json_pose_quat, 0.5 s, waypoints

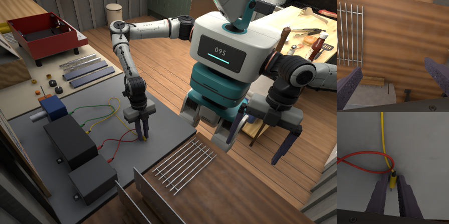R 470 -116 16, 6 20 -98, -96 27 0, 20. L 425 291 268, 21 4 -98, -17 98 0, 128. Base. Camera 895 289 775, -58 -39 -71, -63 77 9
{"right": {"position": [0.470, -0.116, 0.016], "rotation": [0.084, -0.602, 0.791, 0.062], "gripper": 0.020}, "left": {"position": [0.425, 0.291, 0.268], "rotation": [0.105, -0.087, 0.991, 0.010], "gripper": 0.128}, "base": [0.000, 0.000, 0.000]}

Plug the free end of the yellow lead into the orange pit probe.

{"right": {"position": [0.471, -0.117, 0.016], "gripper": 0.000}}
